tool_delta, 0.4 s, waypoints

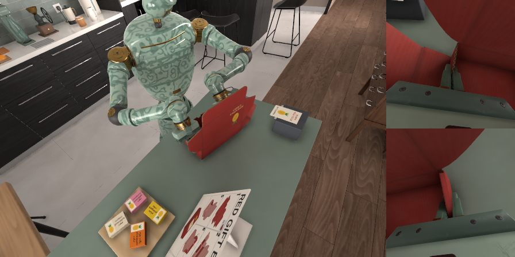R -72 643 432, 26 89 -36, -79 -1 -61, 9. L 116 634 573, 39 78 -49, -79 1 -61, 2. Base. Camera 674, -9 76 65, 99 12 0

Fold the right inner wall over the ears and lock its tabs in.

R489502519494500498499 L500501501500502500501 B500500500
